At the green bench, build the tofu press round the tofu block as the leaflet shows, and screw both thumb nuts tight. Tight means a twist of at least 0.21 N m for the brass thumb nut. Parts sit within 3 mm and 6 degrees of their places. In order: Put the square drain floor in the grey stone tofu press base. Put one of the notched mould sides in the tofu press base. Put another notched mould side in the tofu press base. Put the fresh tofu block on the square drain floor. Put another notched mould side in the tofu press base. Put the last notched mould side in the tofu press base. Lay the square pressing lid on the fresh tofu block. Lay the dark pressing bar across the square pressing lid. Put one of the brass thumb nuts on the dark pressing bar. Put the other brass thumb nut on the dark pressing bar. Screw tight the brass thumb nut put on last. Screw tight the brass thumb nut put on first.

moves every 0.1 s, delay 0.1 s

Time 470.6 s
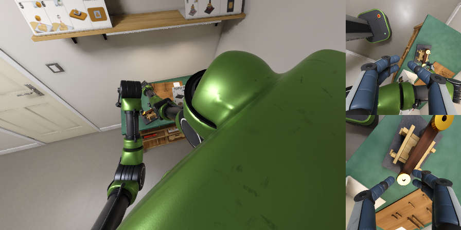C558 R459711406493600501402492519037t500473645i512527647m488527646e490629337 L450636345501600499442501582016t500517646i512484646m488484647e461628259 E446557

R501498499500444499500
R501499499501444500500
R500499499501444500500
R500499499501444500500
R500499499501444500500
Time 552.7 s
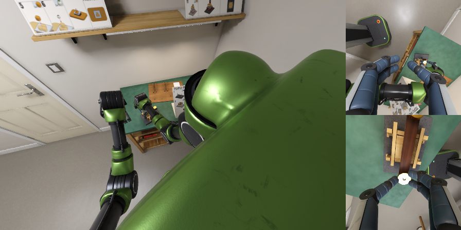C558 R434710390505600495575493435020t500481646i512518647m488518646e500645314 L433640335501600499442501582016t500517646i512484646m488484647e453634251 E446557

Rm500495498
Rt500504499i500496499m500497499
Rt500501500i500499500m500499500
Rt500499500i500501500m500501500
Rt500498500i500502500m500503500
Rt500497499i500503499m500504499
R501499498t500493499i500506499m500506500
Rt500493500i500507500m500506501
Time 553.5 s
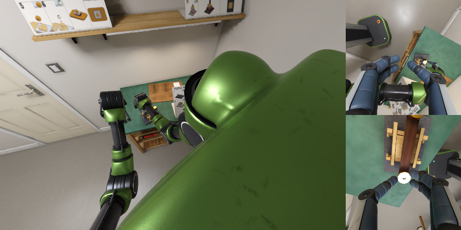C558 R434710390505600495575493435028t500477645i512522646m488522646e500645315 L433640335501600499442501582016t500517646i512484646m488484647e453634251 E446557

Ri500505500
hold
hold
R500499498501498500500
R500498498501491500500
R500498498501482500500
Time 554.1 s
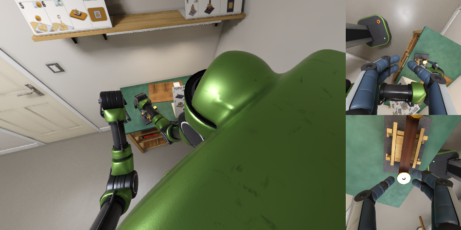C558 R434710390505600495577493437037t500472646i512527646m488526647e500645314 L433640335501600499442501582016t500517646i512484646m488484647e453634251 E446557

R500498498501471500500
R500499498500461500500
R500499498500454500500
R500499498500449500500
R500499498500446500500
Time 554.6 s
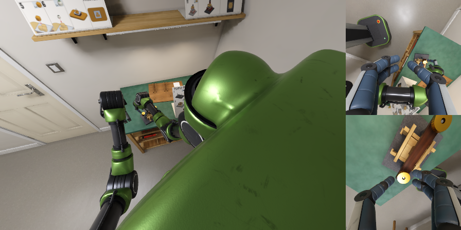C558 R434710390508600499598492483037t500472646i512527646m488526647e499644318 L433640335501600499442501582016t500517646i512484646m488484647e453634251 E446557

R500498498500444501500
R500498497499443501500
R500498497499446501500
R500499498498454503500
R500499498497465503500
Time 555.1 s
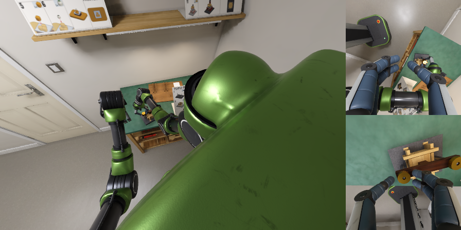C558 R434710389506600504584493554037t500472646i512527646m488526647e495639326 L433640335501600499442501582016t500517646i512484646m488484647e453634251 E446557

R501499498498479503500
hold
hold
hold
R500499499
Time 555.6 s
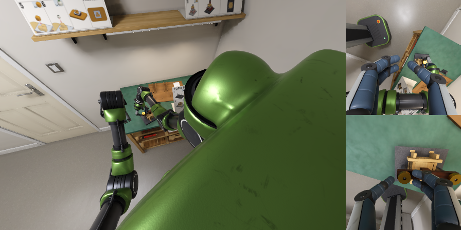C558 R434710389502600503572496569037t500472646i512527646m488526647e494637329 L433640335501600499442501582016t500517646i512484646m488484647e453634251 E446557

hold
hold
R501500499t500503500i500498500m500497500
R502500500t500505500i500490500m500494500
R502500500t500505500
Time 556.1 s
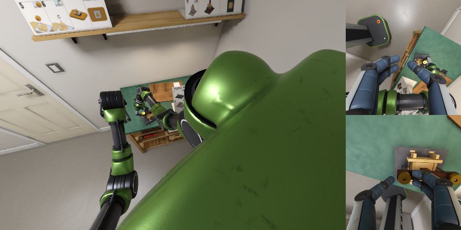C558 R435710389503600503573496569033t500475646i512525646m488524647e494636329 L433640335501600499442501582016t500517646i512484646m488484647e453634251 E446557

R501500500500501500500t500505500i500495500m500494500
R500499499500508500500t500505500i500497500m500495500
R500499499500518500500t500504499i500498499m500497499
R500499499500531500500t500510496i500492497m500492497
R501499499500542500500t500516493i500487496m500488495
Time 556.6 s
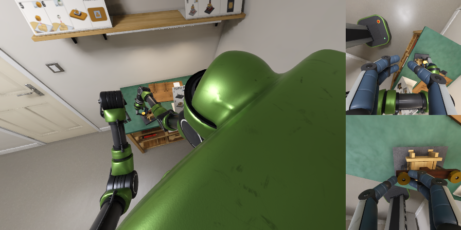C558 R435711390503600502582496557021t500480645i512517646m488518646e495638328 L433640335501600499442501582016t500517646i512484646m488484647e453634251 E446557

R501499499500550500500
R501498499501553500500
R500498499501553500500t500514495i500490497
R500498499501552500500t500513495m500490497
R500498500501549501500
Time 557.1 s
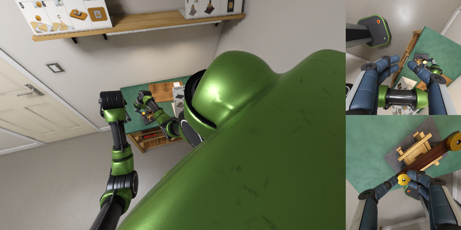C558 R435711390505600499599495490018t500481644i512516646m488517646e500644319 L433640335501600499442501582016t500517646i512484646m488484647e453634251 E446557

R501498500501546501500i500491497
R500498499501538501500
R500498499501529500500t500512496i500492497
R500498499501518500500t500511496i500493497m500490496
hold
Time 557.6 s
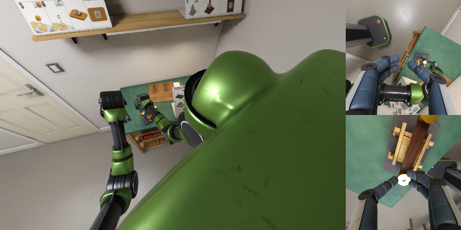C558 R435711390503600498584496446018t500481644i512515646m488518646e501646314 L433640335501600499442501582016t500517646i512484646m488484647e453634251 E446557

hold
R500498498500502500500
hold
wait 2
Rt500506498i500496499m500494498
Rt500499500i500499500m500499500
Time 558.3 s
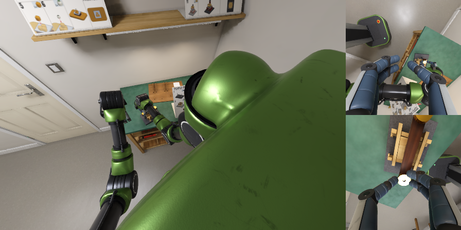C558 R435711390503600498581496442019t500481644i512515646m488519646e501646313 L433640335501600499442501582016t500517646i512484646m488484647e453634251 E446557

Rt500498500i500501500m500501500
Rt500497500i500503500m500503500
R500499498t500497500i500504500m500504500
Rt500494500i500509500m500506500
Ri500510500
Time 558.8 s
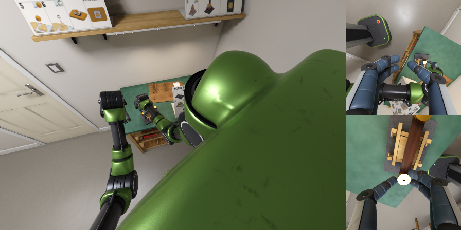C558 R435711390503600498581496441028t500476645i512520646m488523647e501646314 L433640335501600499442501582016t500517646i512484646m488484647e453634251 E446557

Rt500496501i500507500m500504500
hold
hold
R500499498500496499500
R500498498499490498500
R500498498498479497500
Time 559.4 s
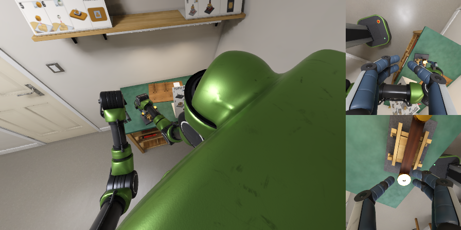C558 R435711390504600497582495443038t500472646i512527646m488527647e501646314 L433640335501600499442501582016t500517646i512484646m488484647e453634251 E446557

R500498499498467498500
R499498499499457499500
R500499498500451500500
R500498498500447501500
R500498497500444501500
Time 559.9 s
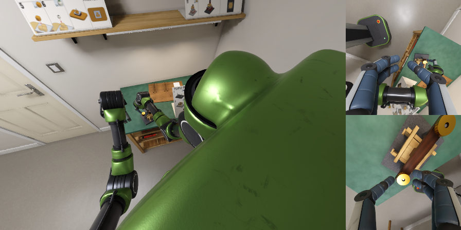C558 R435711390508600499599492489038t500472646i512527646m488527647e499643320 L433640335501600499442501582016t500517646i512484646m488484647e453634251 E446557

R500498497499442501500
R500498498499442501500
R500498498499442501500
R500498498499442501500
R500499497499447501500
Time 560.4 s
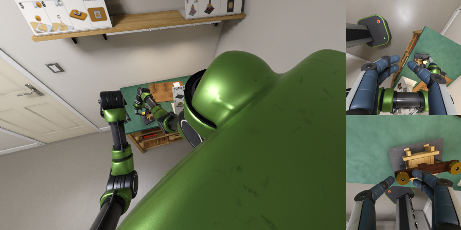C558 R435711390506600504582493557038t500472646i512527646m488527647e495638327 L433640335501600499442501582016t500517646i512484646m488484647e453634251 E446557

R501499497497455502500
R501500498495468502500
R501499499494482503500
R501499499495492502500
hold
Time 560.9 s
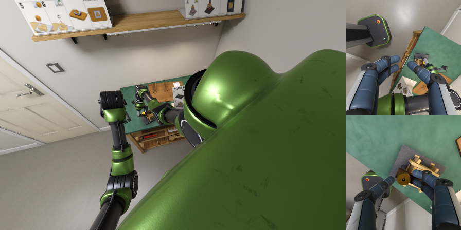C558 R435711390501600501537498593038t500472646i512527646m488527647e488628337 L433640335501600499442501582016t500517646i512484646m488484647e453634251 E446557

hold
hold
hold
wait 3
R501500499
hold
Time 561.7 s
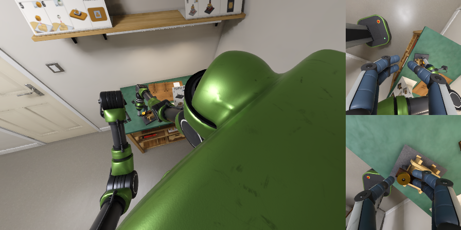C558 R435711390500600500536500593038t500472646i512527646m488527647e488627338 L433640335501600499442501582016t500517646i512484646m488484647e453634251 E446557

hold
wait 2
R501498497t500509500i500492500m500492500
Rt500511500i500489500m500489500
Rt500503499i500499500m500498500
R500498498500501500500t500510496i500493498m500493498
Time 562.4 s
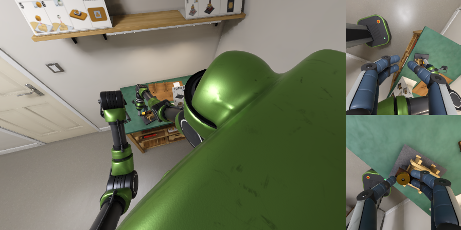C558 R435711390500600500536500593023t500479646i512520646m488520647e488627338 L433640335501600499442501582016t500517646i512484646m488484647e453634251 E446557

R501498498500509500500t500518492i500489495m500488495
R500498499500517500500t500524489i500482493m500482493
R501498499500524500500
R501497499500526501500t500523489i500483494m500484494
R501497499500520501500
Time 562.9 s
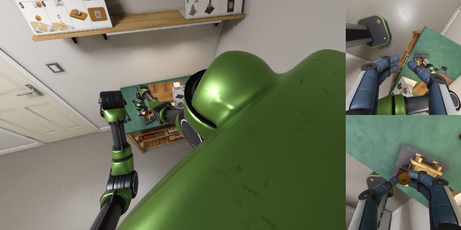C558 R435711389501600499548500588018t500483644i512518645m488517645e490630336 L433640335501600499442501582016t500517646i512484646m488484647e453634251 E446557

Rm500484494
Rt500522490
hold
hold
R501497499501509500500
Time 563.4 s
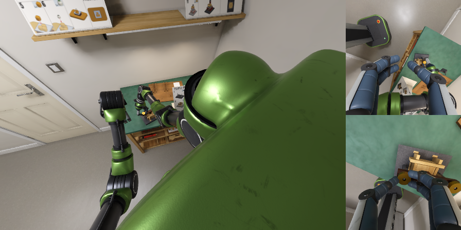C558 R435711389500600499562501578017t500483644i512518645m488516645e493633333 L433640335501600499442501582016t500517646i512484646m488484647e453634251 E446557

R501497500501515500500
R501497499500515500500
hold
hold
hold
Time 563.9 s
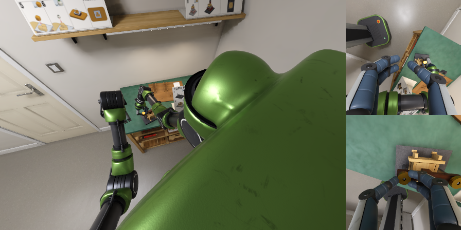C558 R435711389500600499572501569017t500483644i512518645m488516645e494635331 L433640335501600499442501582016t500517646i512484646m488484647e453634251 E446557

hold
Rt500517493i500487495m500489496
Rt500506498i500495499m500496499
Rt500499500i500501500m500501500
R501498498t500498500i500502500m500502500
R501498498500501500500t500497500i500503500m500503500
Rt500497500i500504500m500504500
Rt500494500i500506500m500507500
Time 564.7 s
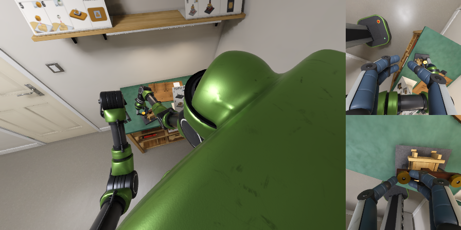C558 R435711390500600499573501568024t500479644i512521646m488518645e494635331 L433640335501600499442501582016t500517646i512484646m488484647e453634251 E446557

Rt500494501m500507501
Ri500503501m500506501
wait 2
Rt500499500
hold
R501496498i500501500
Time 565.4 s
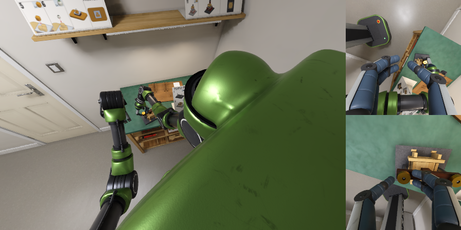C558 R435711390500600499573501568037t500472645i512526647m488526646e494635331 L433640335501600499442501582016t500517646i512484646m488484647e453634251 E446557

R500493498
R500489498
R500487498
R501486498
R501488498
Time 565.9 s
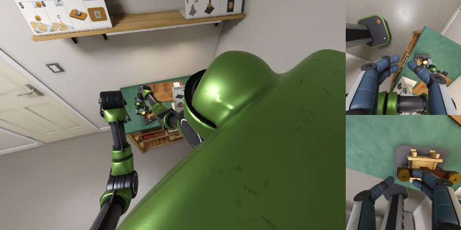C558 R435707389500600499573501568038t500472645i512527647m488526646e495636330 L433640335501600499442501582016t500517646i512484646m488484647e453634251 E446557

R501491499
hold
R500497499
hold
hold
hold
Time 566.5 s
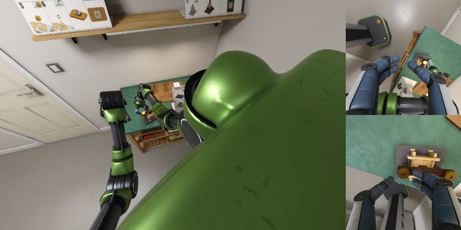C558 R435705390500600499573501568038t500472645i512527647m488526646e495636330 L433640335501600499442501582016t500517646i512484646m488484647e453634251 E446557

R501494498502500501500t500491500i500508500m500509500
R501488498504500503500t500484500i500516500m500517500
R502477498508500509500
R503467498513499515500
R505459498519498520500m500504500
R505456497522498522500
